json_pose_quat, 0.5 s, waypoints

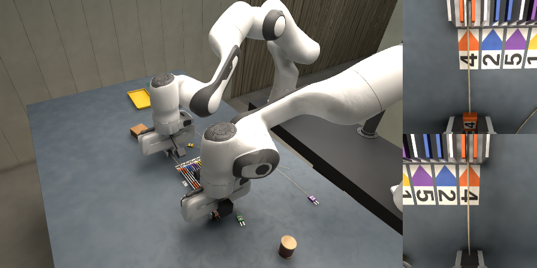R 768 -146 16, 0 0 -100, 100 7 0, 0. L 747 148 16, 0 0 -100, -100 -5 0, 15. Camera 997 544 642, -37 -71 -60, -89 46 0
{"right": {"position": [0.768, -0.146, 0.016], "rotation": [0.001, -0.680, -0.733, 0.000], "gripper": 0.000}, "left": {"position": [0.747, 0.148, 0.016], "rotation": [0.001, 0.726, -0.688, 0.001], "gripper": 0.015}}

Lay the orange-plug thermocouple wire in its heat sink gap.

{"right": {"position": [0.768, -0.147, 0.016], "rotation": [-0.001, -0.680, -0.733, 0.000], "gripper": 0.028}, "left": {"position": [0.746, 0.149, 0.017], "rotation": [0.000, 0.726, -0.688, 0.001], "gripper": 0.032}}
